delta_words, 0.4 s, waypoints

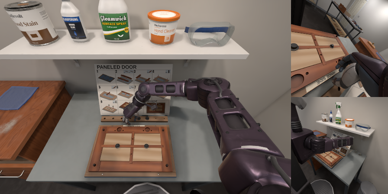R -72 551 325, -1 100 -1, -86 -1 -50, 24, tips 12 21 104, 20 57 105, 5 57 106, -8 34 55, -18 33 50. Base. Camera 618, 0 74 67, 100 0 0

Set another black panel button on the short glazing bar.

R right 30 down 16 away 46 tipaway 0 open 1t500500500i500499500m500499500r500500500l500500500 B500500500
